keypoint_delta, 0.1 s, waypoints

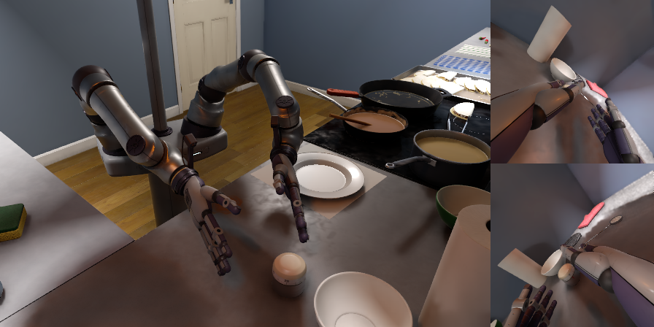R 9 480 580, 96 26 -10, -14 15 -98, 55, tips 76 96 95, 34 162 102, 5 173 107, -23 163 102. L 21 482 623, -75 28 -60, -65 -15 75, 55, tips 76 -96 96, 34 -162 102, 6 -173 107, -23 -163 102. Camera 564, 0 52 85, 100 0 0

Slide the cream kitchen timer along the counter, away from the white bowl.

R513504510497490525511494515t500500500i500500500m500500500r500500500 L505506490497497503503499497t500500500i500500500m500500500r499500500
